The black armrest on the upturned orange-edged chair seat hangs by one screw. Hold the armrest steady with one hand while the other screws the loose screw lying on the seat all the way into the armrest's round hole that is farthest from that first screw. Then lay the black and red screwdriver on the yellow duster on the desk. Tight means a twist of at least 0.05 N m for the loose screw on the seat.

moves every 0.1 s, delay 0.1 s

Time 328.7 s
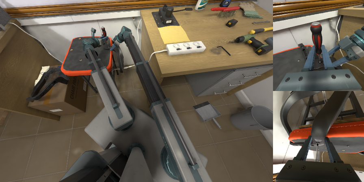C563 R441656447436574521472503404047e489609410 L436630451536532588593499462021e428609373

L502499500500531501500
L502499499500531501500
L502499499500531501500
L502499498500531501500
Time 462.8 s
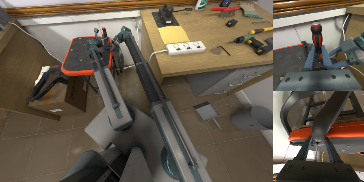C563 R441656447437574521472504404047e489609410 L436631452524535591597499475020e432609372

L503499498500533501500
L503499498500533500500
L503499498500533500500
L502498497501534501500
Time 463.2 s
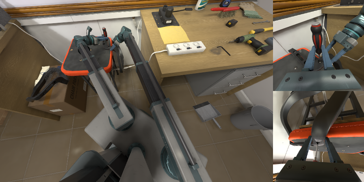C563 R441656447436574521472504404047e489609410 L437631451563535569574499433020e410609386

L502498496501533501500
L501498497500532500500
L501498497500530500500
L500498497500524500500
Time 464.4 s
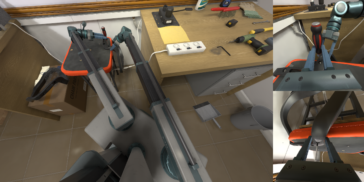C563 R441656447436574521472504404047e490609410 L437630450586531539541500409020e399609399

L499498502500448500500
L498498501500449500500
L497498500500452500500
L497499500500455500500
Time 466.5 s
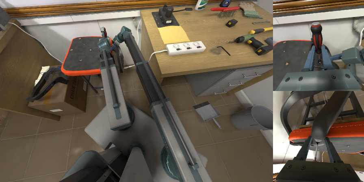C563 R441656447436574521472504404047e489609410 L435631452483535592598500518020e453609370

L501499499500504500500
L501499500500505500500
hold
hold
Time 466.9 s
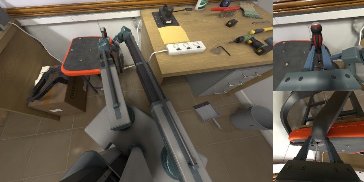C563 R441656447436574521472504404047e489609410 L435631452485535593599500516020e452609370

hold
L500499499500504500500
L501500500500509500500
L501500500499514500500
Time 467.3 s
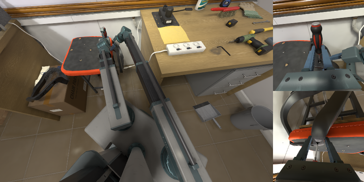C563 R441656447436574521472504404047e489609410 L435631452489535593599500512020e449609370

L502500500499519500500
L502500499499525500500
L503500499500530501500
L503499499500532501500
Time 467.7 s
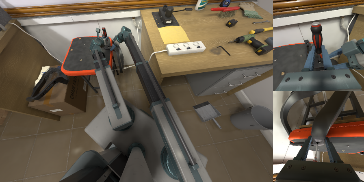C563 R441656447437574521472504404047e489609410 L436631452513535593599499486020e437609371

L503499499500533501500
L503499498500533501500
L503499498500534500500
L502499497500534500500
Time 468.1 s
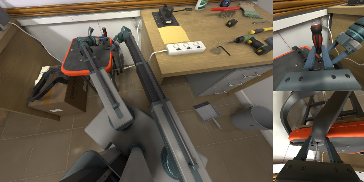C563 R441656447436574521472504404047e489609410 L437631451559535573578500437020e410609387

L502498497500533500500
L502498496501533500500
L501498496501533500500
L500498497500529500500
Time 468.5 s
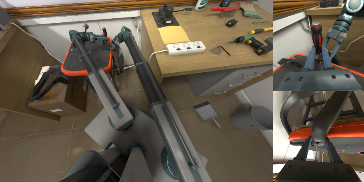C563 R441656447436574521472504404047e490609410 L438631450584535541544500410020e398609403

L500498498500524500500
L500498498500513500500
L500497499
L498494498501500498500
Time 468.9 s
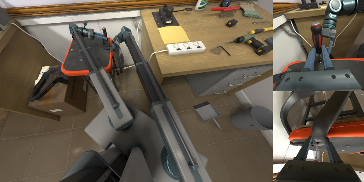C563 R441656447436574521472504404047e490609410 L438631450593534510511500401020e392609421

L497491499501498497500
L498493500500484498500
L500495501500467499500
L501496501500455499500
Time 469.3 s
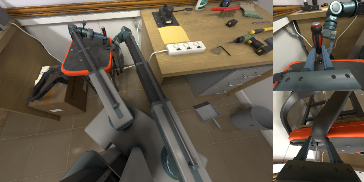C563 R441656447436574521472504404047e490609410 L437630450593532519520500402020e392609416

L500497502500450500500
L499498502500449500500
L498498501500449500500
L497498501500451500500
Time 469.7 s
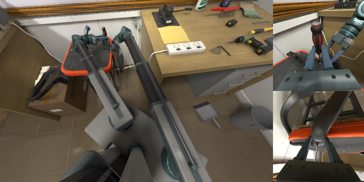C563 R441656447436574521472504404047e490609410 L437630451560532574578499437020e413609383

L497499499500454501500
L497497498501463501500
L498496498501473500500
L499497500501480500500
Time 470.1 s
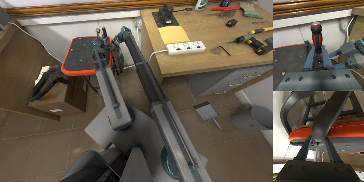C563 R441656447436574521472504404047e489609410 L436630451503533595600500497020e443609368

L500498500500485500500
L500498500500490500500
L500498500500495500500
hold
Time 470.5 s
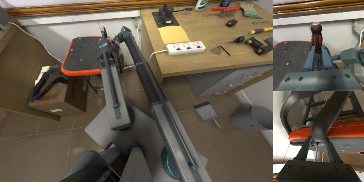C563 R441656447436574521472504404047e489609410 L435630451481532593598499520020e454609369

hold
L500499499
L500500500499500500500
L500501500
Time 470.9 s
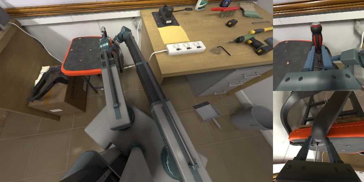C563 R441656447436574521472504404047e489609410 L435630451480533592598499522020e454609369

L500500500499501500500
L500500499499503500500
L500500499499504500500
L500500499499501500500
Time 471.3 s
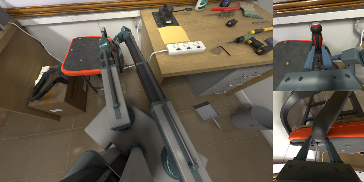C563 R441656447436574521472504404047e489609410 L435631452483534592598500518020e453609370

L500500499500497500500
L500499499500500500500
L501499500500504500500
L501499500500504500500
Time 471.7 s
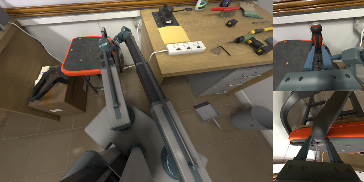C563 R441656447436574521472504404047e489609410 L435631452484535592598500517020e452609370

hold
hold
hold
L501499499500504500500
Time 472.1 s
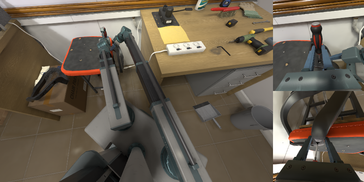C563 R441656447436574521472504404047e489609410 L435631452485535593599500516020e452609370

L501500499500509500500
L501500500499514499500
L502500500499519500500
L503500500499525501500
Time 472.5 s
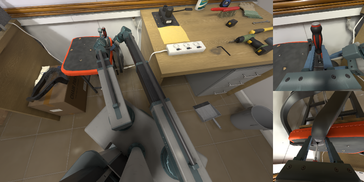C563 R441656447437574521472504404047e489609410 L435631452500535594600499501020e446609370

L503500499500530501500
L503499499500533500500
L503499499500533500500
L503499498500533501500
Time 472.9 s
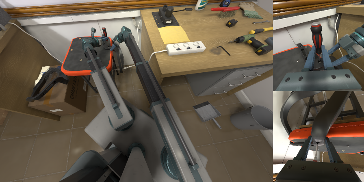C563 R441656447436574521472504404047e489609410 L436631452540535585591499457020e426609375

L503499497500533501500
L502498497500534500500
L502498497500534500500
L501498497500533500500
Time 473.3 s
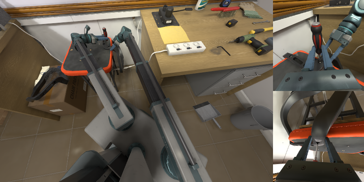C563 R441656447436574521472504404047e489609410 L437631451576535556559500420020e406609392

L501498497500532500500
L501498497501528500500
L501498497501523500500
L500498497501514500500
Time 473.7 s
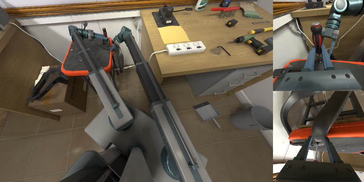C563 R441656447436574521472504404047e490609410 L438631450592535518519500402020e393609415

L500497498
L498494499500500498500
L497491499500497497500
L498492500500483498500
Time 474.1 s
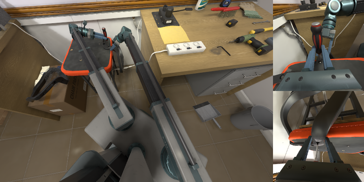C563 R441656447436574522472504404047e490609410 L437630449594532512512500401020e391609420

L500495501500468499500
L501496501500456499500
L500497502500450500500
L499498502500448500500
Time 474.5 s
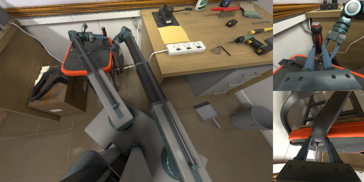C563 R441656447436574521472504404047e490609410 L437630450572532561565499424020e405609391

L498498502500449501500
L497498501500452501500
L497499499500455500500
L497497498500463500500
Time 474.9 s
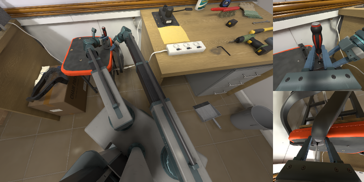C563 R441656447436574521472504404047e489609410 L436630451523533592597499476020e429609373

L498496499501472501500
L499497500501480501500
L500498500500485500500
L500499500500490500500
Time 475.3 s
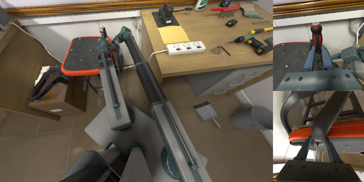C563 R441656447436574521472504404047e489609410 L435630451484532593599500517020e452609369

L500498500500495500500
hold
hold
L500500499
L500501499499500500500
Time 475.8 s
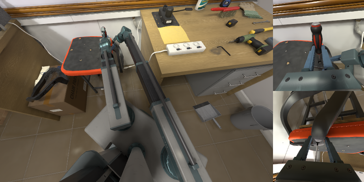C563 R441656447436574521472504404047e489609410 L435630451480532592598500521020e454609369

L500500500
L500500500499501500500
L501500500499503500500
L501501500499504500500
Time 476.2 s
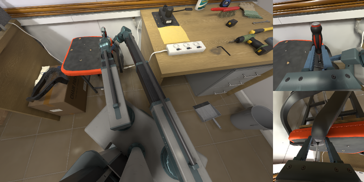C563 R441656447437574521472504404047e489609410 L435631451480534592598500521020e454609369

L500501500499501499500
L500501501499497499500
L500502501499500500500
L501502501499505500500
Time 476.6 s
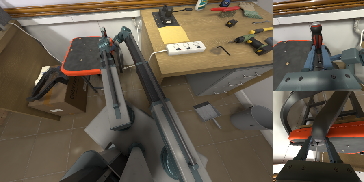C563 R441656447437574521472504404047e489609410 L435631452481534592598500520020e453609370

hold
hold
hold
L501499499500501500500
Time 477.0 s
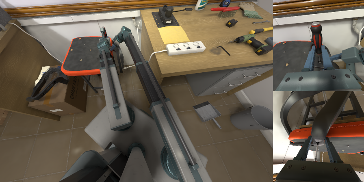C563 R441656451437574521473504404047e489610414 L435631455484534593599500517020e452610373

L501496499501500500500
L500496499501496500500
L500497499501494500500
hold
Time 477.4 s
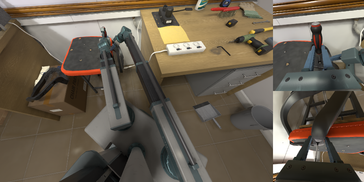C563 R441656447436574521472504404047e489609410 L435630452482533593598500519020e453609369

hold
L500499500500499500500
L500500500
L500500500499500500500
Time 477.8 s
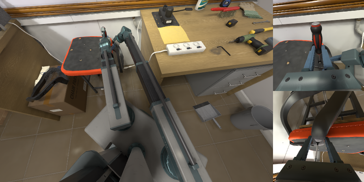C563 R441656447436574521472504404047e489609410 L435630452479533592598500522020e454609370

L500500500499501500500
L500500499499503500500
L501500499499505500500
L500500499499501500500
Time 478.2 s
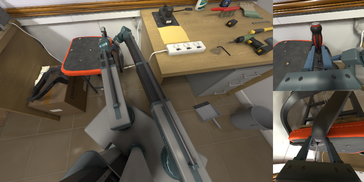C563 R441656447436574521472504404047e489609410 L435631452482534592598500519020e453609370

L500500499499497500500
L500500499499499500500
L501500499500504500500
L501499499500505499500
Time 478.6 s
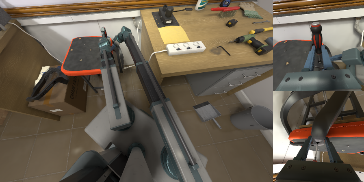C563 R441656447436574521472504404047e489609410 L435631452482535592598500519020e453609370

hold
L501499499500500500500
hold
hold
